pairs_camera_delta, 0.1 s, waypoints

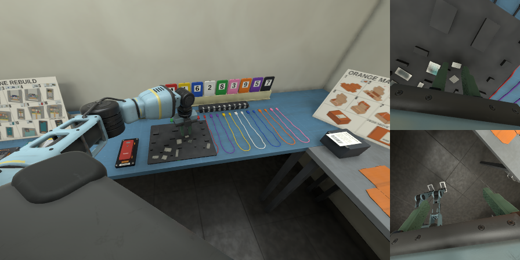R 458 204 130, 0 73 68, 88 32 -35, 110. L -47 13 749, 0 73 68, 93 -25 27, 28. Base. Head 29 43. Camera 1380, 0 -73 -68

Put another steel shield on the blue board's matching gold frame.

R: position x=+0 y=+0 z=+1 rotation rx=+0.1 ry=-0.1 rz=+0.2 | L: position x=+3 y=+12 z=+14 rotation rx=+0.0 ry=+2.2 rz=+2.0 | base forward=+0 left=+0 turn_left=+0.0 | head pan=-0.3 tilt=+0.0
